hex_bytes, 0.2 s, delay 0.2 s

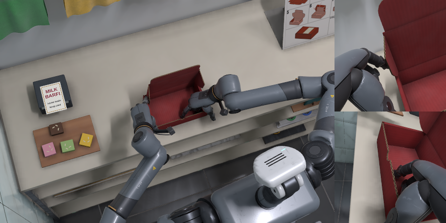R 233 1759 633, 9 97 -24, -97 14 19, 72, tips 17 -12 122, 29 107 123, 6 44 75, -13 40 67. L 42 1663 600, 23 93 29, 41 17 -89, 70, tips 16 12 122, 29 -105 124, 6 -43 75, -13 -40 66. Base. Camera 1779, 6 94 34, 100 -6 0

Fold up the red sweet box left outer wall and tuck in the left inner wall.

80080080080080080068E80080080080080080080080080080080080087474284180A75197D454800800800800800800800800800800800800800800800
